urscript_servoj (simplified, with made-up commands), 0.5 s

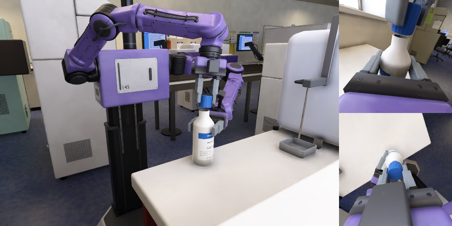R joints 130 -14 51 58 107 102 -139, 535 59 213, 10 -17 -98, -35 -93 13, 37. L joints 77 57 79 111 70 -21 15, 545 44 122, 50 -87 0, -87 -50 0, 68. Torso joints 748. Camera 1033 -351 367, -83 47 -30, 50 87 -1
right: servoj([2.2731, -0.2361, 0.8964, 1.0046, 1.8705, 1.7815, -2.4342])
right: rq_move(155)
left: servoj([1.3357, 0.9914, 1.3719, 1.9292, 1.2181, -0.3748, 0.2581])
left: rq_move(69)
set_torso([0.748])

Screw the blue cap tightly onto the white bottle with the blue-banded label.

right: servoj([2.2567, -0.2155, 0.8988, 1.0330, 1.8693, 1.7502, -2.4125])
right: rq_move(168)
left: servoj([1.3353, 0.9907, 1.3723, 1.9287, 1.2187, -0.3739, 0.2571])
left: rq_move(85)
